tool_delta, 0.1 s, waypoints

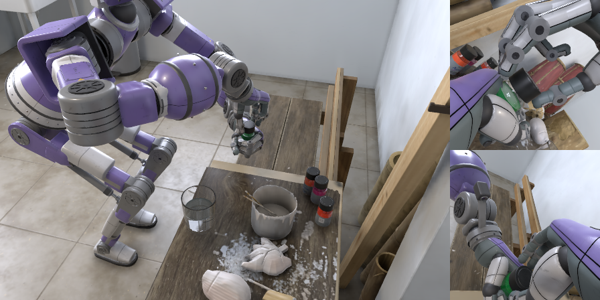R 61 567 806, 0 100 -1, 67 0 75, 40, tips 15 19 124, 24 74 125, 6 75 125, -10 40 66. L 28 611 753, -50 0 -87, -87 0 50, 0, tips 13 -48 120, 21 -36 75, 5 -34 74, -9 -29 68. Camera 942, 0 63 78, 100 0 0

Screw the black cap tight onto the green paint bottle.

R500500500500500429501t500500500i500500500m500500500r500500500 L500500500t504479491i500502495m500500496r500499497
